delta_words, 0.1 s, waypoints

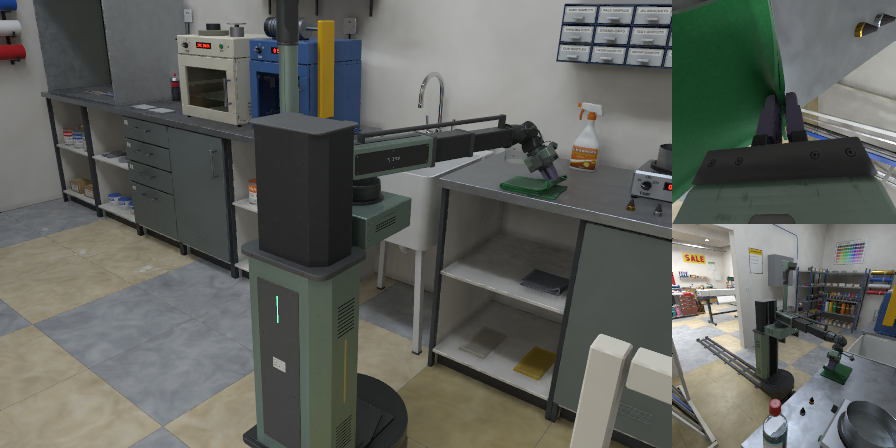R 763 543 1873, 51 78 -36, 59 -62 -52, 10. Base. Camera 1485, 0 36 93, 100 -1 0

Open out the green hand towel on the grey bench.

R left 10 up 30 away 10 tipnear 7 tipright 10 close 2 B500500500
